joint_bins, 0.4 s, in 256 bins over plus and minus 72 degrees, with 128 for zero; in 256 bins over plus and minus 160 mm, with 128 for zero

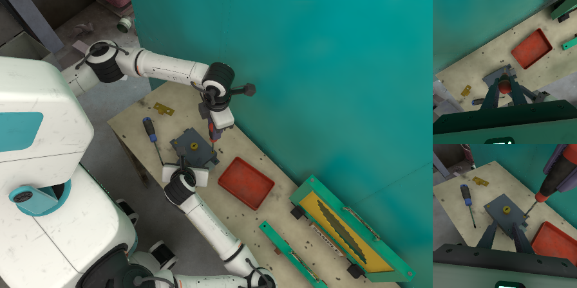R joints 50 40 -74 135 -147 77 49, 402 -36 81, 48 38 -79, 61 -79 0, 42. L joints 93 -2 -79 66 -92 102 43, 489 -54 205, 0 0 -100, -42 -91 0, 28. Torso joints 339. Base. Camera 158 -332 1049, 33 26 -91, 69 -72 4

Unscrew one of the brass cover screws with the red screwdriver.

128 128 128 128 128 128 128 84 129 128 127 128 129 127 45 0 128 128 128 128
